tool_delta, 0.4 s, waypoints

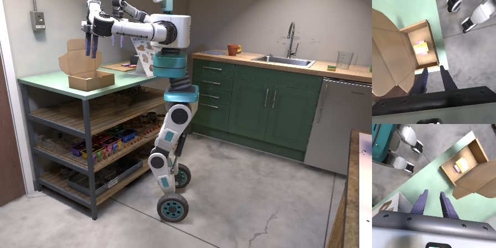R -431 226 1891, -3 100 -7, -96 -5 -26, 40. L -516 250 1606, -15 99 5, 81 15 -57, 40. Base. Camera 1307, 2 37 93, 100 -5 0

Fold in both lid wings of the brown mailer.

R505574498494496563497 L436402500502511491500 B500500500
